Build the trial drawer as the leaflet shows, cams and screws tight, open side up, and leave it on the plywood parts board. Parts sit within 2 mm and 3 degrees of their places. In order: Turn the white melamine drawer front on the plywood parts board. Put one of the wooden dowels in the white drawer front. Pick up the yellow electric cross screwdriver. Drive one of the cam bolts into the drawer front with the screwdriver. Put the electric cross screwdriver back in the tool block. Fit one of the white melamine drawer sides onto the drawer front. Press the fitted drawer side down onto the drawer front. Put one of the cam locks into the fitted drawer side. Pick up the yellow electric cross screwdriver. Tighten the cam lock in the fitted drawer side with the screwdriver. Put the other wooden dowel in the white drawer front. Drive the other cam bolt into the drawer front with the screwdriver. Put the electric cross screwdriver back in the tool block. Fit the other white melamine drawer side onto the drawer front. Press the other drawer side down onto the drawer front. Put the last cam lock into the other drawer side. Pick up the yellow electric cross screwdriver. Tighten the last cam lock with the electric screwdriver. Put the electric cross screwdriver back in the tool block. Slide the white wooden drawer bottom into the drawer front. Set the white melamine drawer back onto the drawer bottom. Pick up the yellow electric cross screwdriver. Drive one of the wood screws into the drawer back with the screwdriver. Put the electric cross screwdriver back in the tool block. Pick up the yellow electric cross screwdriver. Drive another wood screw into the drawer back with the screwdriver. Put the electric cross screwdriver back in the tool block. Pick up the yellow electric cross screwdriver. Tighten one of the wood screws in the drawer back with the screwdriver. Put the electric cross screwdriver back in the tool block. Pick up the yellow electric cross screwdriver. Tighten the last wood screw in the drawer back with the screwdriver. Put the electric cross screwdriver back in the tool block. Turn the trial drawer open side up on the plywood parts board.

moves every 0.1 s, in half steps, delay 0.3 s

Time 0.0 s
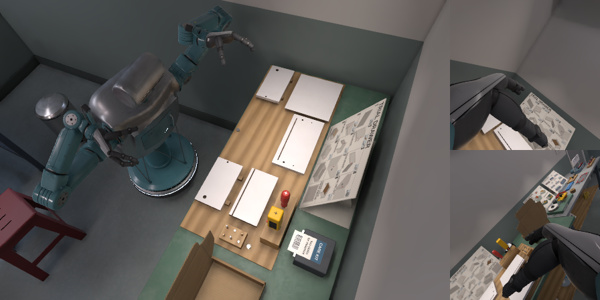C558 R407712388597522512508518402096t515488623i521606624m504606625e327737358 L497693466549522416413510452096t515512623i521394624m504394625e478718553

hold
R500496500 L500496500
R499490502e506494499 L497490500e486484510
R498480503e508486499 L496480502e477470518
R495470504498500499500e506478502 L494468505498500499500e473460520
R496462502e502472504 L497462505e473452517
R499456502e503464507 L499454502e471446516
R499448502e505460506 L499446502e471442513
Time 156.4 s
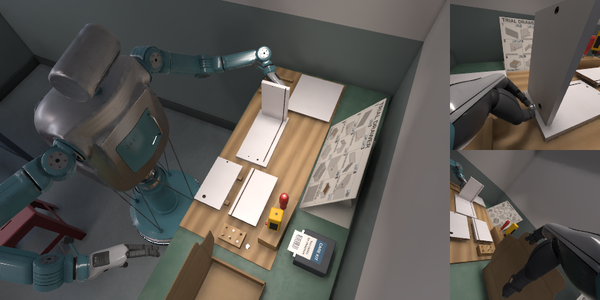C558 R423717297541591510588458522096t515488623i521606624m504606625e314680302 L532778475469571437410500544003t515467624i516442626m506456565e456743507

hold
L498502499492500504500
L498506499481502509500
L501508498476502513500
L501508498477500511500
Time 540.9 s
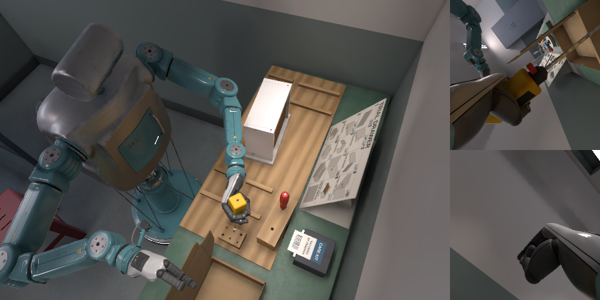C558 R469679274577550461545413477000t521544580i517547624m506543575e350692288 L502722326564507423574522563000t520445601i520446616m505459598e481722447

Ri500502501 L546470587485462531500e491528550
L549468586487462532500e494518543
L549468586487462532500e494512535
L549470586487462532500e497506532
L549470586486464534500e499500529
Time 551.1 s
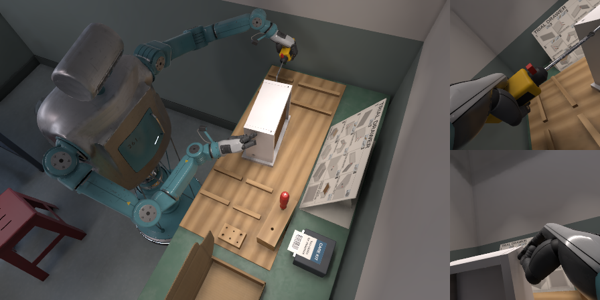C558 R508739408579526555559444442000t521544580i517548625m506543575e414740338 L551748513518597486407521529000t520445601i520446616m505458598e451722530

hold
hold
L498498496
L500498500
L502500501
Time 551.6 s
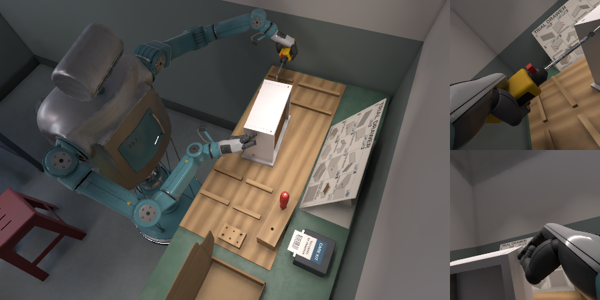C558 R508739408579526555559444442000t521544580i517548625m506543575e414740338 L551748513518597486407521529000t520445601i520446616m505458598e451722530

L504500505
L504498508
L503498510
L501498508
L503498507
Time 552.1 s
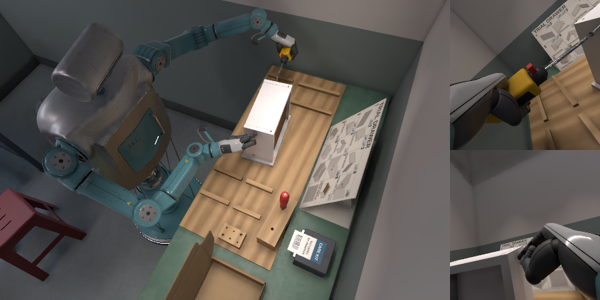C558 R508739409579526555559444442000t521544580i517547624m506543575e414740338 L552748514518598487407521530000t520445601i520446616m505458598e451722530

L502496504501500498500
L500498503
hold
Ri500498499
hold
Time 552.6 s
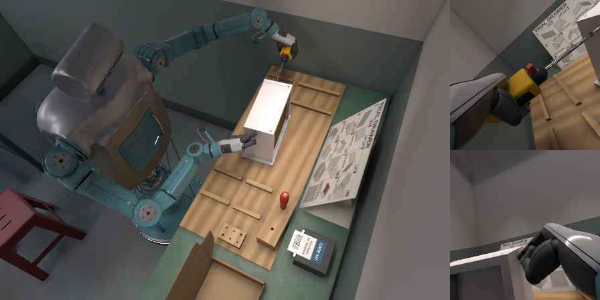C558 R508739409579526555559444442000t521544580i517547624m506543575e414740338 L552748515519598488407521530000t520445601i520446616m505458598e452721530

L496494499
L494490498
L494490498
Ri499500500 L496490499
Ri500501500
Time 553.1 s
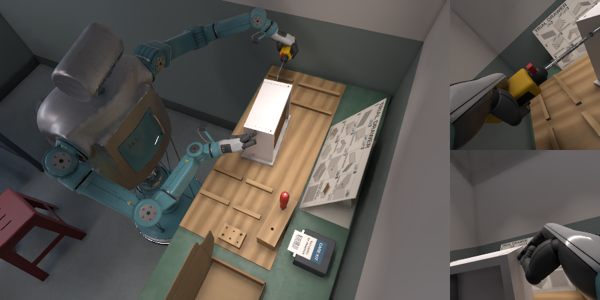C558 R508739409579526555559444442000t521544580i517546624m506543575e414740338 L552747515519598488407521530000t520445601i520446616m505458598e451721530

hold
hold
L502498501
L503498500
L504498498
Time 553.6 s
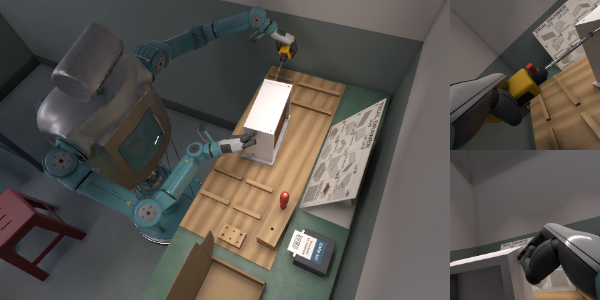C558 R508739409579526555559444442000t521544580i517546624m506543575e414740338 L551746515519598488407521530000t520445601i520446616m505458598e451721530

hold
L501496498
L500498497
L500498497
Ri500501500 L498500496
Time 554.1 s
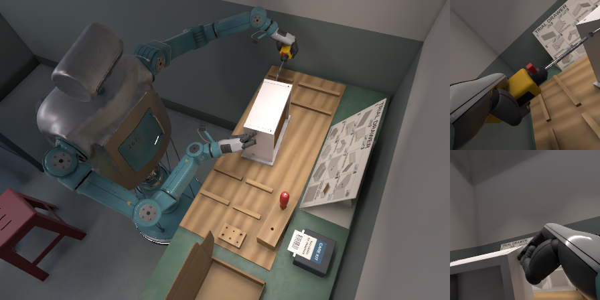C558 R508739409579526555559444442000t521544580i518546624m506543575e414740338 L552746515519598488407521530000t520445601i520446616m505458598e452721530

hold
Ri500502500
Ri500502500
hold
Ri499503500
L502496501
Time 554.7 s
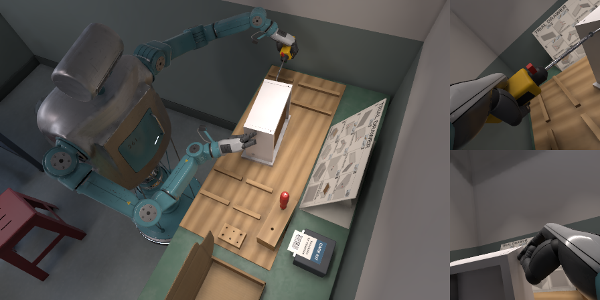C558 R508739409579526555559444442000t521544580i518546624m506543575e414740338 L552746514519598488407521530000t520445601i520446616m505458598e451721530

Ri499504500
Ri499504501 L503494500
Ri499505501
Ri499505501 L501496498
Ri499506501 L500498497
Ri499507501 L500498497
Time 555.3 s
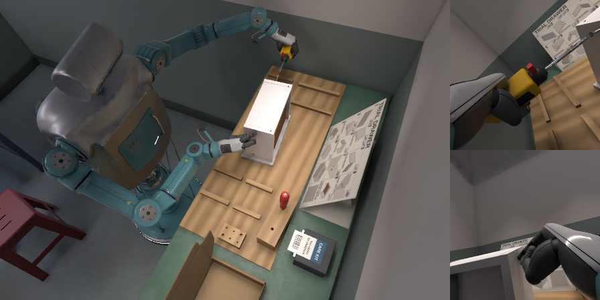C558 R508739409579526555559444442000t521544580i517547624m506543575e414740338 L552746514519598488407521530000t520445601i520446616m505458598e452721530

Ri499507501
Ri499507501
Ri499507501
Ri499507501
Ri499507501
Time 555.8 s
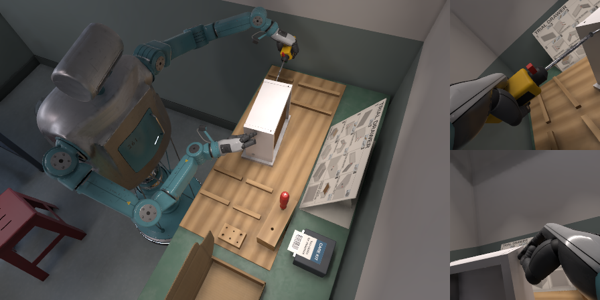C558 R508739409579526556559444442000t521544580i517548625m506543575e414740338 L552746513519598488407521530000t520445601i520446616m505458598e452720530

Ri499507501 L500498500
Ri499507501 L500498497
Ri499506501
Ri499506501 L501500498
L501502498
Ri499505501 L500504497
L500504497
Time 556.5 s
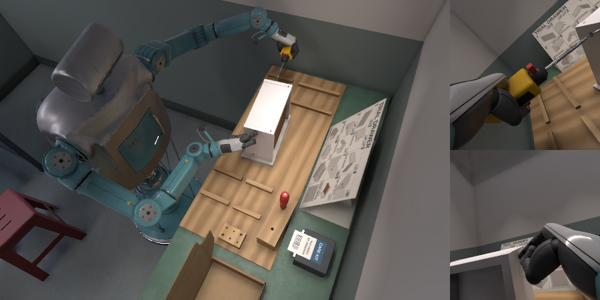C558 R508739409579526556559444442000t521544580i517551625m506543575e414740338 L552746513519598488407521530000t520445601i520446616m505458598e452721530

L500504497
L498504499
Ri499505500
Ri499504500
hold
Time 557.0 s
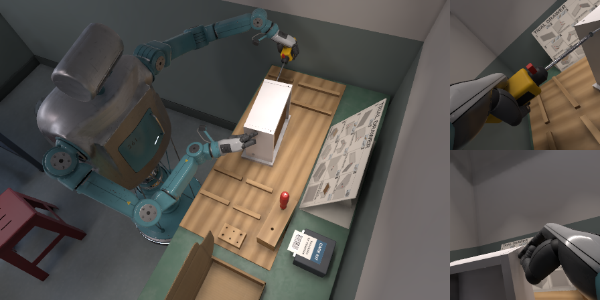C558 R508739409579526556559444442000t521544580i517551625m506543575e414740338 L552747512519598488407521530000t520445601i520446616m505458598e452721530

hold
L500496497
Ri499504500 L498496496
L498498496
Ri499504500 L498498496
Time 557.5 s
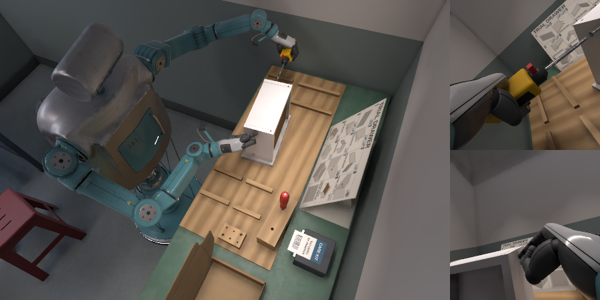C558 R508739409579526556559444442000t521544580i517551625m506543575e414740338 L552748512519598488407521530000t520445601i520446616m505458598e452722530

L498498496
Ri499504500 L498498496
hold
hold
Ri499504500
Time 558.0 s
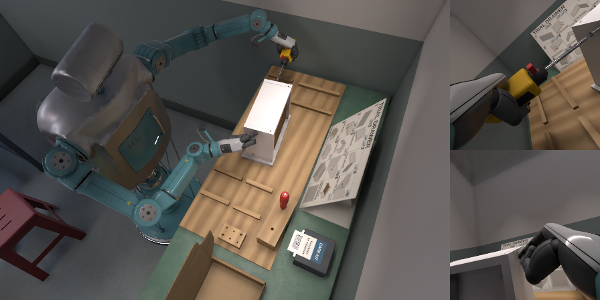C558 R508739409579526556559444442000t521544580i517551625m506543575e414740338 L552747511519598488407521530000t520445601i520446616m505458598e451722530

hold
hold
L498500499499500502500
L500500497
R501500506 L500500497
R503500507 L498498496
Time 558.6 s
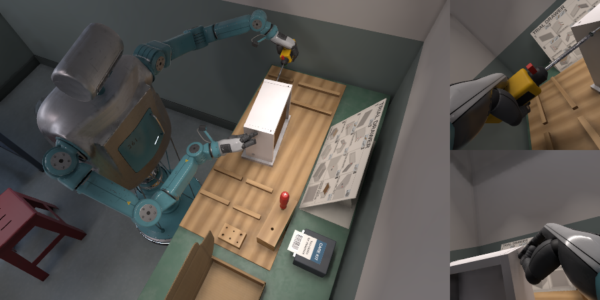C558 R508739409579526556559444442000t521544580i517551625m506543575e414740338 L552747511519598488407521530000t520445601i520446616m505458598e451722530

R501500508i499503500 L498500496
R503500510
L500500497
hold
hold
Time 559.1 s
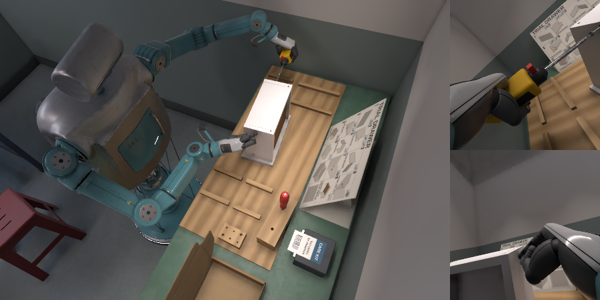C558 R508739409579526555559444442000t521544580i517550625m506543575e414740338 L551748510518598488407521530000t520445601i520446616m505458598e451722530

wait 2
R500500507
Ri499504500 L498498496
L496500495
R501500508 L497500493
R502500511
hold
R502500511 L497498493
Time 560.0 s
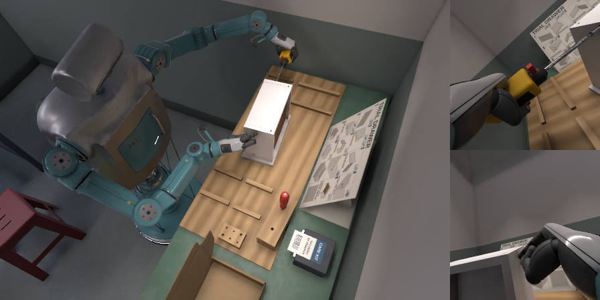C558 R508739409579526555559444442000t521544580i517551625m506543575e414740339 L551748510518598487407521530000t520445601i520446616m505458598e451722530

hold
hold
Ri500503500
hold
hold
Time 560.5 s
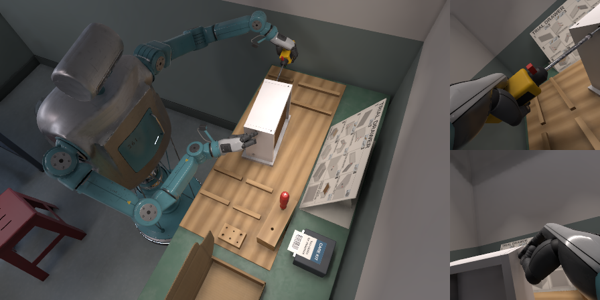C558 R508739409579526555559444442000t521544580i517551625m506543575e414740339 L551748510518598487407521529000t520445601i520446616m505458598e451722530

hold
hold
Ri500503500
Ri500503500
Ri500503500
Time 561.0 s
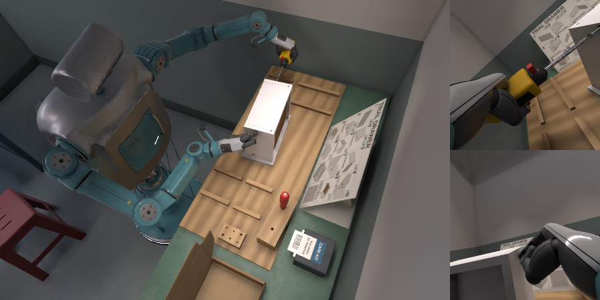C558 R508739409579526555559444442000t521544580i517551625m506543575e414740339 L551748510518598487407521530000t520445601i520446616m505458598e451722530

Ri500503500
Ri500503500
Ri500503500
Ri500503500
Ri500503500
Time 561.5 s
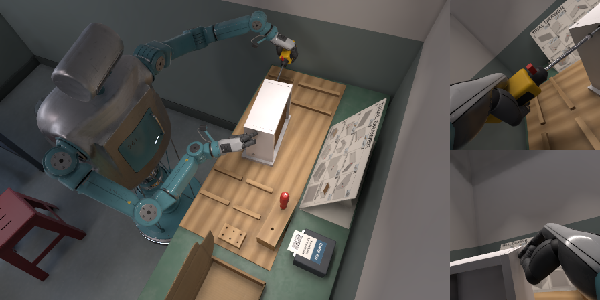C558 R508739409579526555559444442000t521544580i517551625m506543575e414740339 L551748510518598487407521530000t520445601i520446616m505458598e451722530

Ri500503500
Ri500503500
Ri500502500
hold
hold
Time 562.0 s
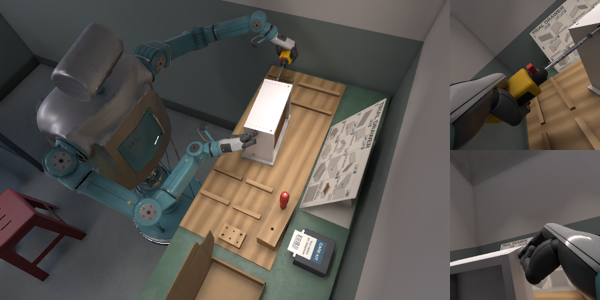C558 R508739409579526555559444442000t521544580i517551625m506543575e414740339 L551748510518598488407521530000t520445601i520446616m505458598e451722530

L497500493
R502500511 L497500490
R502500514i500503500 L495500489
R504500518i500503500 L497500488
R505500521i500503500 L496500485
L496500485
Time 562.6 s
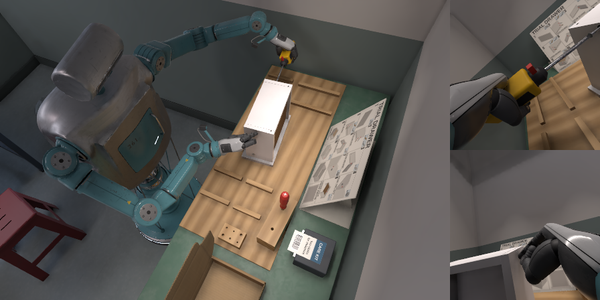C558 R508739409580526555559444441000t521544580i517550625m506543575e414740339 L551748510518598487407521529000t520445601i520446616m505458598e451722530

hold
hold
Ri500500499
hold
Ri500500499 L497498488
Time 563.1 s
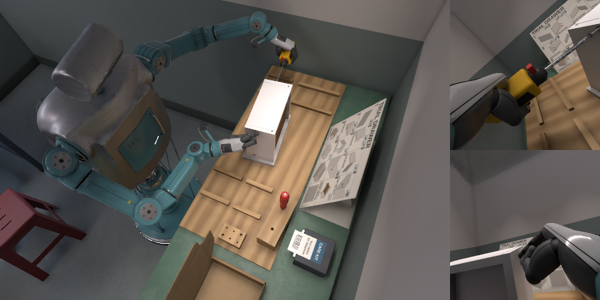C558 R509739409580526554558444441000t521544580i516552626m506543575e414740339 L551749509517598486406520529000t520445601i520446616m505458598e451723530

R502498521
Ri500499499
Ri500499499
Ri500499499
Ri500499499
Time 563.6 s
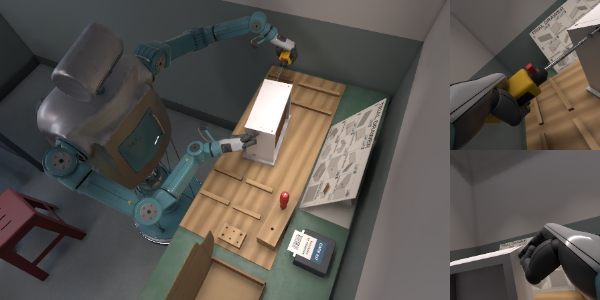C558 R509739409580526554558444441000t521544580i516552626m506543575e414740339 L550748509517598486407520529000t520445601i520446616m505458598e451723530

hold
Ri500498499 L495500489
hold
hold
L498498489
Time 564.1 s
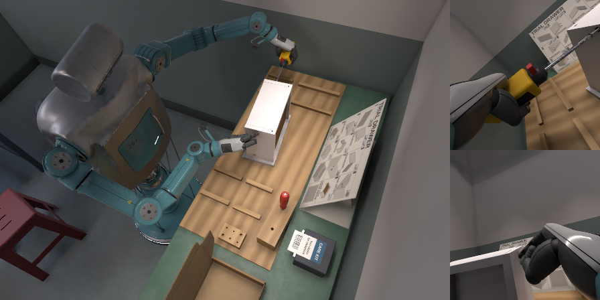C558 R509739409580526554558444441000t521544580i517552626m506543575e414740339 L550748508517598487407520529000t520445601i520446616m505458598e451723530

hold
Ri501498499
Ri501498499 L497498490
Ri501497499
hold
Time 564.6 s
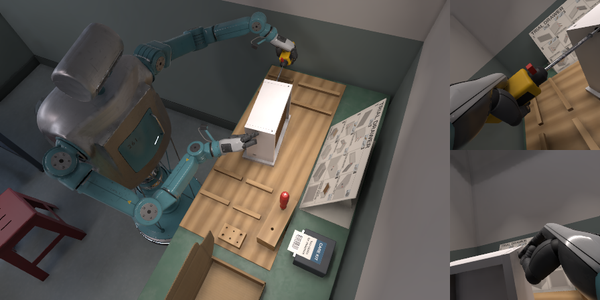C558 R509739409580526554558444441000t521544580i517551625m506543575e414740339 L550749508517598487407520529000t520445601i520446616m505458598e451723530

hold
hold
hold
hold
Ri501497498
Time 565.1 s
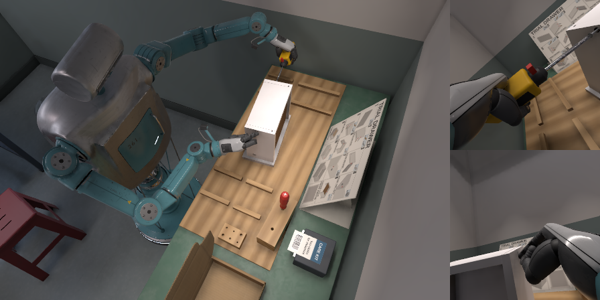C558 R509739409580526554558444441000t521544580i517551625m506543575e414740340 L550749508517598487407520529000t520445601i520446616m505458598e451723530

hold
hold
hold
hold
hold
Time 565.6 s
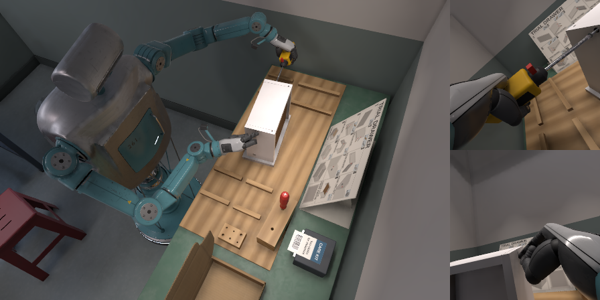C558 R509739409580526554558444441000t521544580i517551625m506543575e414740340 L550749508517598487407520529000t520445601i520446616m505458598e451723530

hold
hold
hold
hold
hold
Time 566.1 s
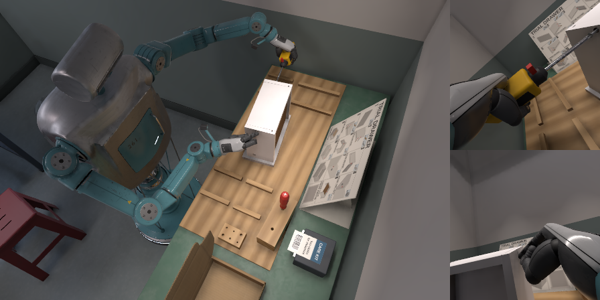C558 R509739409580526554558444441000t521544580i517551625m506543575e414740340 L550749508517598487407520529000t520445601i520446616m505458598e451723530

hold
hold
hold
hold
hold
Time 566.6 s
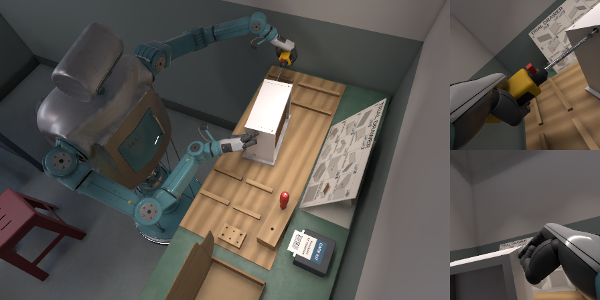C558 R509739409580526554558444441000t521544580i517551625m506543575e414740340 L550749508517598487407520529000t520445601i520446616m505458598e451723530

hold
hold
Ri501497498
hold
L497498490
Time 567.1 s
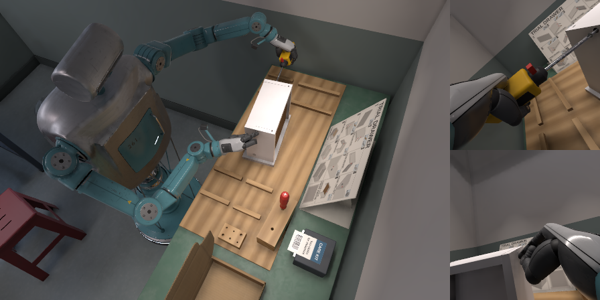C558 R509739409580526554558444441000t521544580i517551625m506543575e414740340 L550749508517598487407520529000t520445601i520446616m505458598e451723530

R499500519 L495496489
L495496487
R501500523 L495498487
L495500487
R500500524
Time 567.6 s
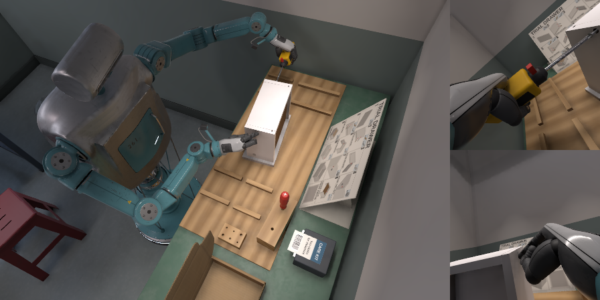C558 R509739409580526554558444441000t521544580i517551625m506543575e414740339 L550748508517598487406520529000t520445601i520446616m505458598e451723530

L496498485
hold
hold
hold
Ri501498499
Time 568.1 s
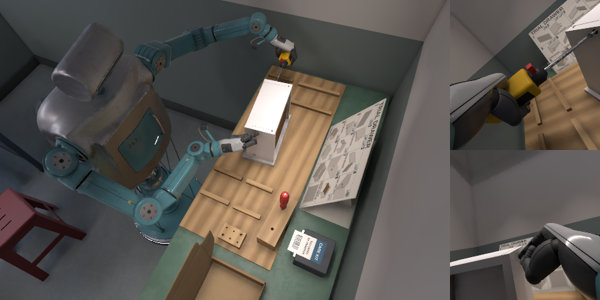C558 R509739409580526554558444441000t521544580i517550625m506543575e414740340 L550749507516598486406520529000t520445601i520446616m505458598e451723530

Ri501498499
Ri501498499
Ri501498499
Ri501498499
Ri501498499 L497498488
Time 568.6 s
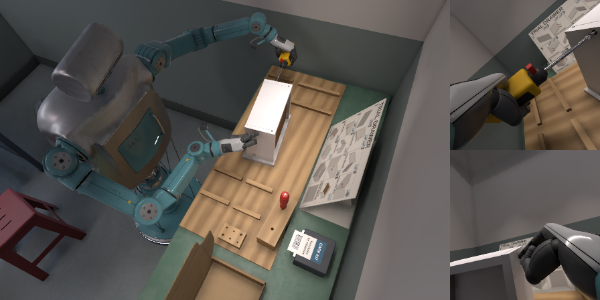C558 R509739409580526554558444441000t521544580i517551625m506543575e414740340 L550749507516598486406520529000t520445601i520446616m505458598e451723530

Ri501498499
Ri501498499
Ri501498499 L497496488
Ri501498499
Ri501498499 L497498488
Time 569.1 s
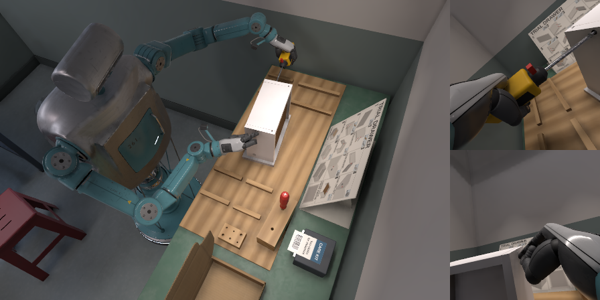C558 R509739409580526554558444441000t521544580i517551625m506543575e414740340 L550749507516598487406520529000t520445601i520446616m505458598e451723530

Ri501498499 L497498488
Ri501498499
hold
L497498488
hold
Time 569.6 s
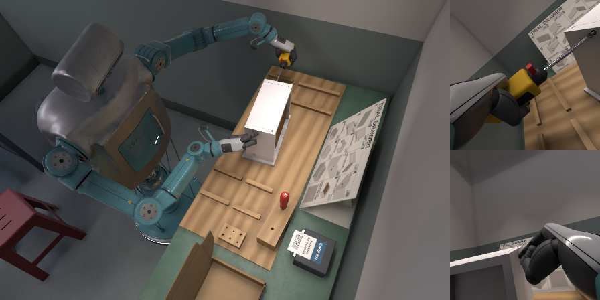C558 R509739409580526554558444441000t521544580i517551625m506543575e414740340 L550749507516598487406520529000t520445601i520446616m505458598e450723530

hold
hold
hold
hold
hold
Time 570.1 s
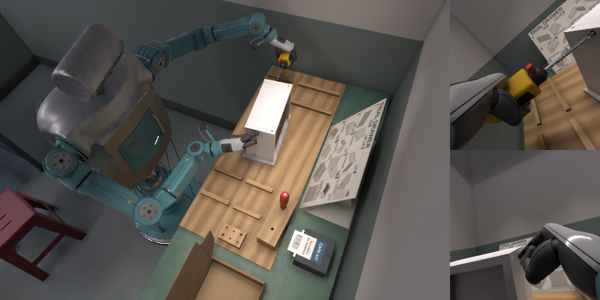C558 R509739409580526554558444441000t521544580i517551625m506543575e414740340 L550749507516598487406520529000t520445601i520446616m505458598e450723530

hold
hold
hold
hold
hold
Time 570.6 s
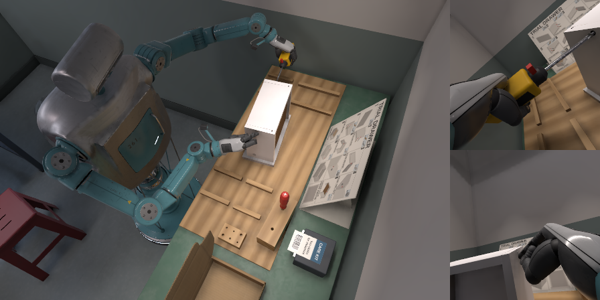C558 R509739409580526554558444441000t521544580i517551625m506543575e414740340 L550749507516598487406520529000t520445601i520446616m505458598e450723530

hold
hold
hold
Ri500498499
hold
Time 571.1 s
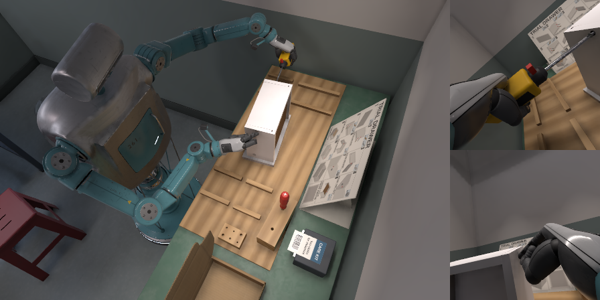C558 R509739409580526554558444441000t521544580i517551625m506543575e414740340 L550749507516598487406520529000t520445601i520446616m505458598e450723530

hold
hold
hold
hold
hold
